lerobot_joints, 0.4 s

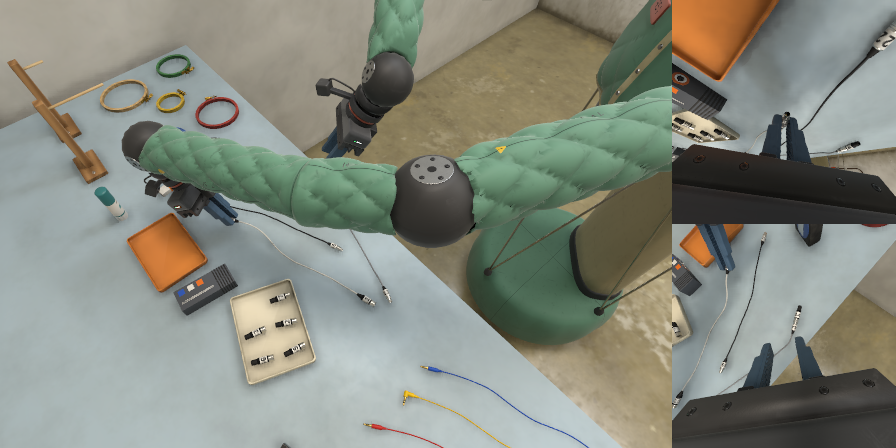R joints 108 0 -116 97 -110 60 94, 751 268 913, 51 12 -85, 23 -97 0, 32. L joints 86 33 -99 49 100 -108 12, 937 413 845, -49 5 -87, -8 -100 -1, 9. Torso joints 612. Camera 604 818 1527, 13 -53 -84, -98 -20 -3
{"right_j1.pos": 108.4, "right_j2.pos": 0.0, "right_j3.pos": -116.2, "right_j4.pos": 97.5, "right_j5.pos": -110.1, "right_j6.pos": 59.8, "right_j7.pos": 93.8, "right_grip.pos": 29, "left_j1.pos": 86.3, "left_j2.pos": 32.6, "left_j3.pos": -98.7, "left_j4.pos": 49.2, "left_j5.pos": 99.8, "left_j6.pos": -108.0, "left_j7.pos": 12.2, "left_grip.pos": 8, "t1.pos": 611.7}

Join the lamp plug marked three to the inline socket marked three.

{"right_j1.pos": 107.1, "right_j2.pos": -2.1, "right_j3.pos": -116.4, "right_j4.pos": 93.1, "right_j5.pos": -108.9, "right_j6.pos": 56.9, "right_j7.pos": 87.8, "right_grip.pos": 29, "left_j1.pos": 85.3, "left_j2.pos": 36.6, "left_j3.pos": -97.3, "left_j4.pos": 54.1, "left_j5.pos": 106.8, "left_j6.pos": -105.1, "left_j7.pos": 29.9, "left_grip.pos": 0, "t1.pos": 612.2}
